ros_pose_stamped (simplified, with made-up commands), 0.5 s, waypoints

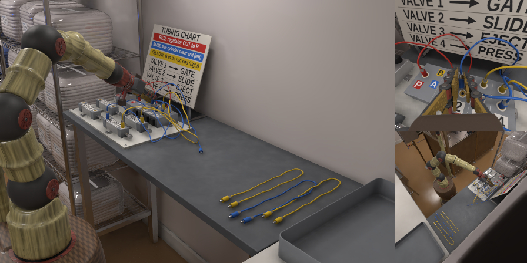R 638 416 98, 76 32 -57, 39 -92 0, 11. Camera -170 -1027 635, 54 75 -39, 81 -59 0
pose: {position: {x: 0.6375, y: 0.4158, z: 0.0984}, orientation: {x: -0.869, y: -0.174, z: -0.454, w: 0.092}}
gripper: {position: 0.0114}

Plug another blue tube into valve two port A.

pose: {position: {x: 0.6306, y: 0.4112, z: 0.0845}, orientation: {x: -0.868, y: -0.175, z: -0.455, w: 0.092}}
gripper: {position: 0.0000}
